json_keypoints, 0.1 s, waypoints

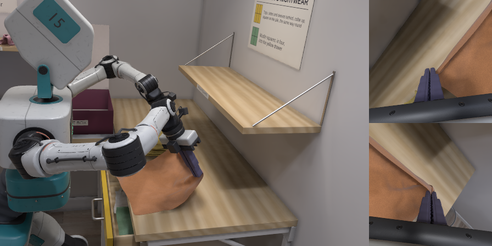R 549 -169 919, 51 0 -86, 52 -79 31, 2. L 550 113 919, 51 0 -86, -56 -76 -33, 2. Base. Camera 184 -1171 1504, 27 89 -36, 96 -26 9
{"right": {"points": [487.6, -169.3, 1022.0, 543.4, -160.6, 915.5, 555.1, -178.4, 922.5]}, "left": {"points": [488.7, 112.9, 1022.2, 544.4, 104.5, 915.7, 556.5, 121.1, 922.9]}, "base": [0.0, 0.0, 0.000]}

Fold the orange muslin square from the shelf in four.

{"right": {"points": [514.2, -170.0, 1007.0, 568.6, -160.0, 899.8, 582.0, -180.2, 907.7]}, "left": {"points": [519.2, 113.2, 1008.2, 571.0, 104.3, 899.7, 584.2, 122.0, 907.0]}, "base": [0.2, 0.0, 0.000]}
